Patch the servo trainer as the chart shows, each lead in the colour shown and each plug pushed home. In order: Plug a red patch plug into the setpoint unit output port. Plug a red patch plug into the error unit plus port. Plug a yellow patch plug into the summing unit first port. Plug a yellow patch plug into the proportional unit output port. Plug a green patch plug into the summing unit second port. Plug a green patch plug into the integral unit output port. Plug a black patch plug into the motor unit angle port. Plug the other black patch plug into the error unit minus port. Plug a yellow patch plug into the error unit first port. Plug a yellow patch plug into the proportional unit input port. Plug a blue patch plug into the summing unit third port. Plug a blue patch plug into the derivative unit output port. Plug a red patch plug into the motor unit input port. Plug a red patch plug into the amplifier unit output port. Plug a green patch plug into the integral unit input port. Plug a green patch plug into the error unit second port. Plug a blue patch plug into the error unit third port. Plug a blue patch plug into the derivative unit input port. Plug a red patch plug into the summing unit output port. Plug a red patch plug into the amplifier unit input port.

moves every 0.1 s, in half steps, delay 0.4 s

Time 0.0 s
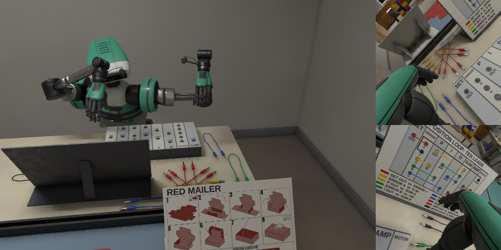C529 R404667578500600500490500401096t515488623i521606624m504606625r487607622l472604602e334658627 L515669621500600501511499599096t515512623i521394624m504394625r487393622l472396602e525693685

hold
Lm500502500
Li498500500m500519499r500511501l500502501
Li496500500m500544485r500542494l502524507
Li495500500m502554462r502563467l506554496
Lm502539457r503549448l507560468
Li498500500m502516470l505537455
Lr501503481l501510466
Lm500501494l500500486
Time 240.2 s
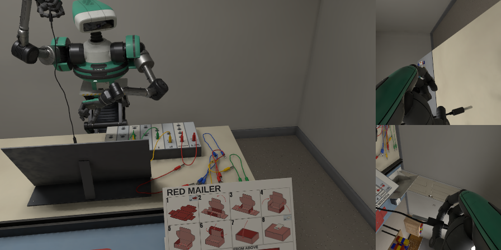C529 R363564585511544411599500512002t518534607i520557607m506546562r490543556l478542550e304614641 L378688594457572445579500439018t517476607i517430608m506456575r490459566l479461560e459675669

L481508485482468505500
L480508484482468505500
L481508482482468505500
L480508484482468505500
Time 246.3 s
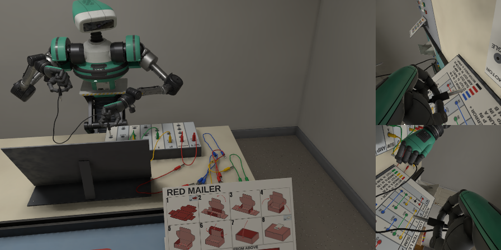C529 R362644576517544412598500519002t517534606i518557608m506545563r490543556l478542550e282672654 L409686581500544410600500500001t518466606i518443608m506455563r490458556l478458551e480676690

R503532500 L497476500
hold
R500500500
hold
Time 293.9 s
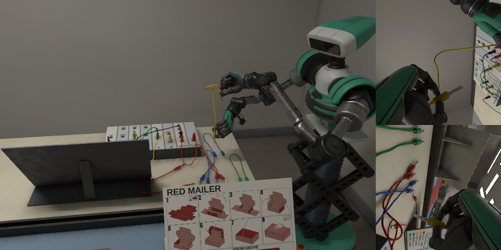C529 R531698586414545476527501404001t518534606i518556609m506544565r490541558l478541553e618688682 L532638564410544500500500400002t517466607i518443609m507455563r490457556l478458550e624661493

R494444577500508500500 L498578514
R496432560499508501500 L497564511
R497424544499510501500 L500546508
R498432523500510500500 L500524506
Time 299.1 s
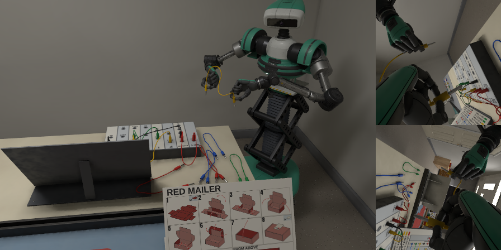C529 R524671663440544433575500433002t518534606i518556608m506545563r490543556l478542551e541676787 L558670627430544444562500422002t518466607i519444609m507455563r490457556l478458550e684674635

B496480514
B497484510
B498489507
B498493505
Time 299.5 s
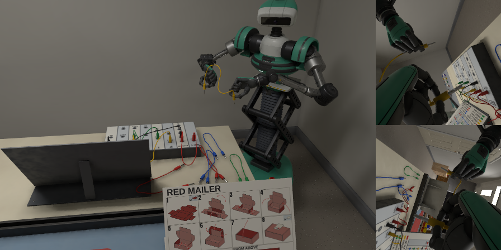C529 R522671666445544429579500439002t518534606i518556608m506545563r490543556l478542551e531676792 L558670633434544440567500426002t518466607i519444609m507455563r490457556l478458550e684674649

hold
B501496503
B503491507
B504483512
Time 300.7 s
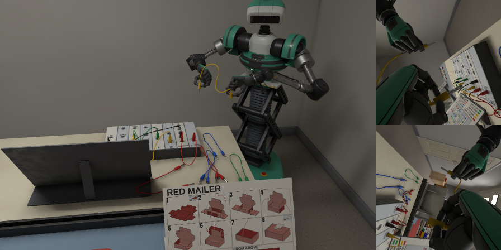C529 R515671667452544424585500447002t518534606i518556608m506545563r490543556l478542551e510676792 L555670637440544433575500433002t518466607i519444609m507455563r490457556l478458550e677674667

B518437544
B519434546
B520432548
B521431549
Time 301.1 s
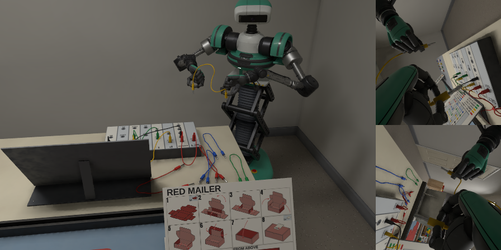C529 R506671664461544419590500456002t518534606i518556608m506545563r490543556l478542551e488676788 L548670638447544427581500441002t518466607i519444609m507455563r490457556l478458550e667674680

B521429550
B521428551
B521428551
B521429550
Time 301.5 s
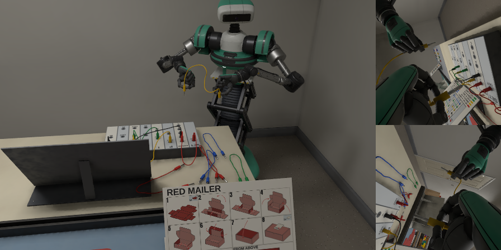C529 R492670657473544414596500470002t518534606i518556608m506545563r490543556l478542551e452676776 L538670639459544420589500455002t518466607i519444609m507455563r490457556l478458550e647674700

B521430550
B520432549
B519434547
B519436544
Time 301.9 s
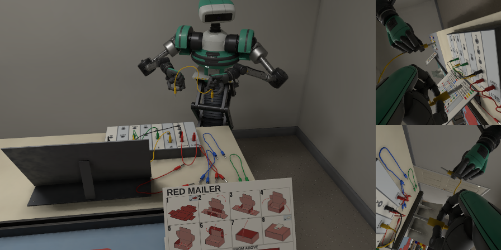C529 R482671650485544411599500483002t518534606i518556608m506545563r490543556l478542551e430676765 L530670638470544415594500467002t518466607i519444609m507455563r490457556l478458550e632674712

Rt499510495i503487492 B518439542
B516444540
B514448537
B513453533
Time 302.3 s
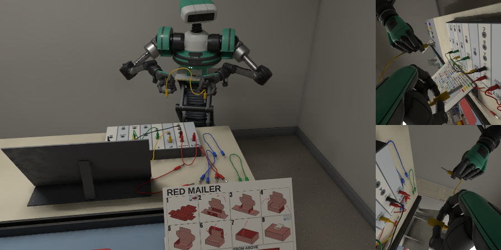C529 R472671641498544410600500498002t518534606i518556608m506545563r490543556l478542551e404676747 L521670635483544412598500481002t518466607i519444609m507455563r490457556l478458550e612674724

B512458530
B510463526
B508469522
B506475517
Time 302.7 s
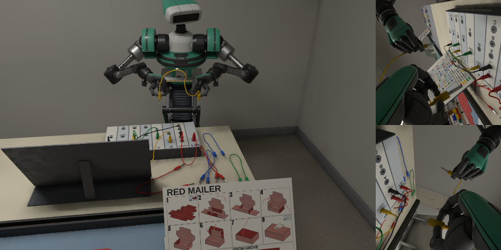C529 R464671632509544411600500510002t517534607i518556608m506545563r490543556l478542551e385676730 L514670633493544410600500492002t518466607i519444609m507455563r490457556l478458550e594674731

B505481513
B503488509
B502495504
hold
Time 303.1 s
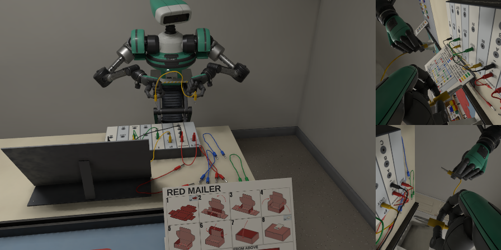C529 R460671626516544412598500517002t517534607i518556608m506545563r490543556l478542551e373676717 L509671630500544410600500500002t518466607i519444609m507455563r490457556l478458550e581674735

hold
hold
hold
hold
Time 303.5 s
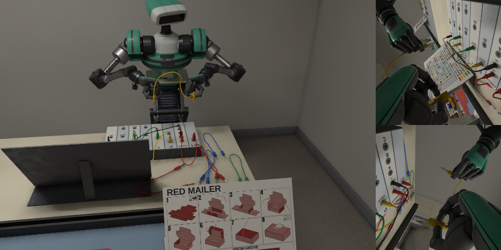C529 R459671624518544412598500520002t517534607i518556608m506545563r490543556l478542551e369676712 L508670629503544410600500503002t518466607i519444609m507455563r490457556l478458550e577674736

hold
hold
R493506496503498500500 L487506496499500499500
R483514489507498501500 L470514488496498499500
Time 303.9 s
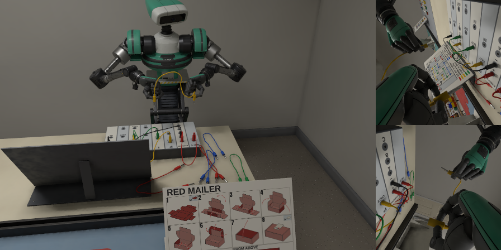C529 R459671624518544412598500520002t517534607i518556608m506545563r490543556l478542551e369676712 L508670629503544410600500503002t518466607i519444609m507455563r490457556l478458550e577674736

R473524482509496503500 L456528480494496497500
R470534480513496504500 L447542477493494496500
R471540478514494502500 L448554479491494495500
R475542482514494502500 L454560482491496495500
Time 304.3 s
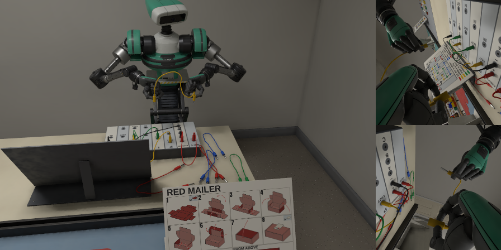C529 R458672623519545413598500521002t517534607i518556608m506545563r490543556l478542551e369675712 L507671629503543410600499503002t518466607i519444609m507455563r490457556l478458550e575675734

R480546486514496505500 L466568487491496495500
R484550488514496505500 L473572491493494496500
R488552492514494502500 L481576493493496496500
R491552495514496502500 L487576496493496496500
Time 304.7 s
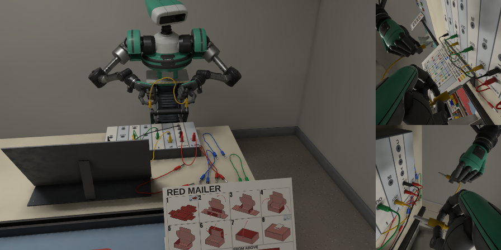C529 R453678619520552417597500524002t517534607i518556608m506545563r490543556l478542551e369675712 L498679624507539408600497507002t518466607i519444609m507455563r490457556l478458550e568681731

R496542496510496504500 L493564499494496497500
R499530499506498503500 L497546500496498499500
R500514500 L500522500
hold
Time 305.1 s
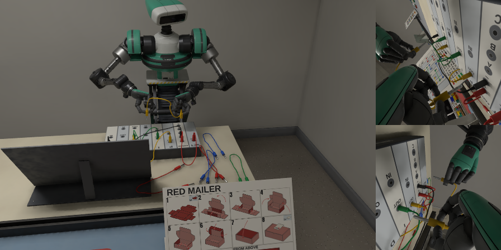C529 R449689617522561424596500527002t517534607i518556608m506545563r490543556l478542551e370676711 L492694622511534407599494510002t518466607i519444609m507455563r490457556l478458550e561688732

hold
hold
hold
hold
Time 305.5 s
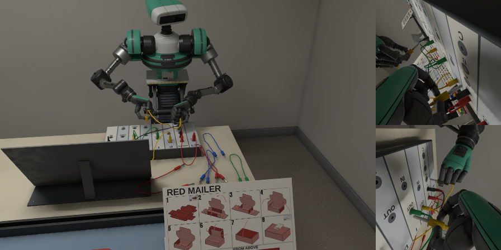C529 R449696617522565428596500529002t517534607i518556608m506545563r490543556l478542551e372677711 L491704621514531406599493512002t518466607i519444609m507455563r490457556l478458550e558693735

hold
L497506500t500489494i502511493
L496514499499498499500t501490495i502510494
L497516500t500491495i502509494
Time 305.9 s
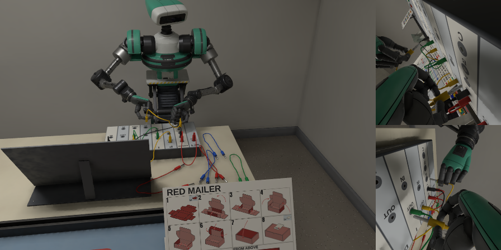C529 R449696617522565428596500529002t517534607i518556608m506545563r490543556l478542551e372677711 L491704621513531406599493512002t518466607i519444609m507455563r490457556l478458550e558693735

L500510500t501492496i502508495
L500506500t500493496
L500506500
L499504504i501507496
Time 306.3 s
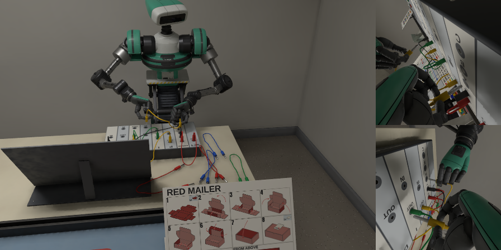C529 R449696617522565428596500529002t517534607i518556608m506545563r490543556l478542551e372677711 L490705621514530406599493512002t518466607i518443609m507455563r490457556l478458550e557694736

Rt502510495 L500502508t500494497
L500498508503500500500
L500498508508500500500
L500498506516500501500
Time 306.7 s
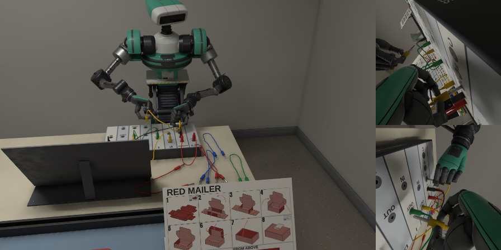C529 R449696617522565428596500529002t517534607i518556608m506545563r490543556l478542551e372677711 L490707621514530406599493513002t518466607i519443609m507455563r490457556l478458550e556694736

L501498501520500502500
L501502499514500502500i501507496
L500506500
hold
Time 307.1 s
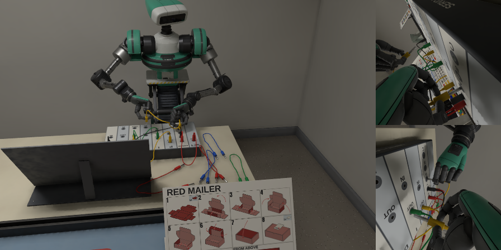C529 R449696617522565428596500529002t517534607i518556608m506545562r490543556l478542551e372677711 L490707623514534407599492513002t518466607i519443609m507455563r490457556l478458550e557693736

hold
hold
L500502500508500500500t501490494i502511493m500500501r500500501l501501501e494502497
L500506500516498501500t502484491i503516489
